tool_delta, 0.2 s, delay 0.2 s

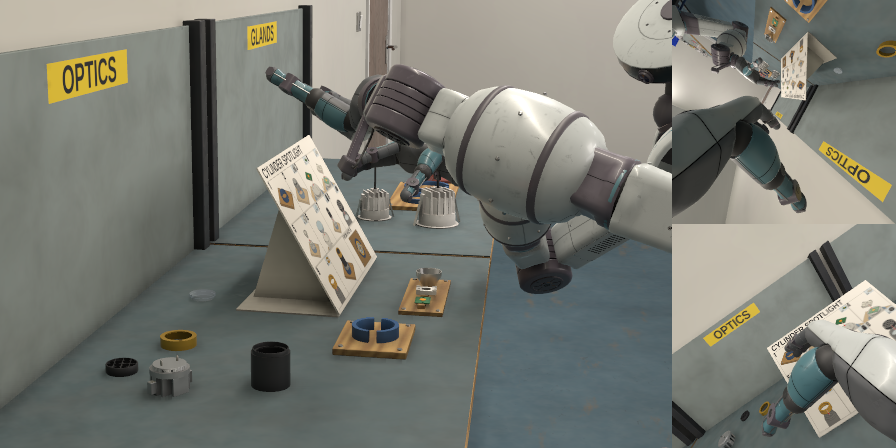R 78 355 1906, -72 31 -63, -69 -21 69, 119, tips 21 -14 152, 30 130 154, 6 130 155. L -50 170 1571, -80 -27 54, -40 -43 -81, 85, tips 21 14 152, 22 -129 153, 9 -54 93. Base. Camera 600, 0 22 97, 100 -1 0

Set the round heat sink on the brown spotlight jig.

R500500500t500500500i500500500m500500500 L547571555466516438499t500500500i501500500m500500500 B500500500
